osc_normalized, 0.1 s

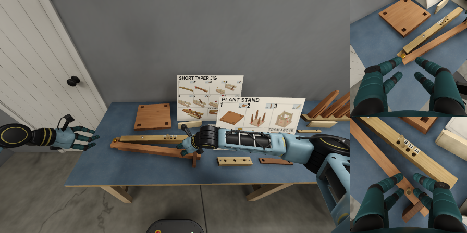R 456 -46 79, 37 32 -87, 65 -76 0, 18, tips 19 -18 131, 19 16 131, -19 17 131, -19 -18 131. L 441 369 174, 50 -41 -76, -64 -77 0, 25, tips 18 21 131, 19 -21 131, -19 -21 131, -19 21 131. Base. Head 0 45. Camera 134 1 617, 70 0 -71, 0 -100 0

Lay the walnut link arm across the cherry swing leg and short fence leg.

[0.000, 0.000, 0.000, 0.000, 0.000, 0.000, 0.59, 0.000, 0.000, 0.000, 0.000, 0.000, 0.000, 0.000, 0.000, 0.000, 0.000, 0.000, 0.000, 0.000, 0.000, 0.000, 0.000, 0.000, 0.000, 0.54, 0.000, 0.000, 0.000, 0.000, 0.000, 0.000, 0.000, 0.000, 0.000, 0.000, 0.000, 0.000, 0.000, 0.000, 0.000, 0.000, 0.000]
